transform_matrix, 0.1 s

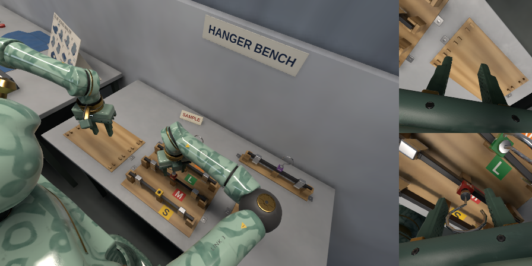R 441 -71 121, 0 -1 -100, 76 -64 1, 56. L 373 201 210, 0 0 -100, -50 87 0, 40. Base. Camera 168 -259 751, 60 26 -76, 53 -83 14
right matrix: 0.645 0.765 0.003 0.441 0.765 -0.645 -0.005 -0.071 -0.002 0.006 -1.000 0.121; gripper: 0.056
left matrix: -0.866 -0.501 -0.004 0.373 -0.501 0.866 -0.001 0.201 0.004 0.001 -1.000 0.210; gripper: 0.040
base: 0.000 0.000 0.000

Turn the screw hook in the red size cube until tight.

right matrix: 0.176 0.984 0.005 0.440 0.984 -0.176 -0.003 -0.071 -0.002 0.005 -1.000 0.121
left matrix: -0.867 -0.499 -0.003 0.374 -0.499 0.867 -0.001 0.201 0.004 0.000 -1.000 0.210
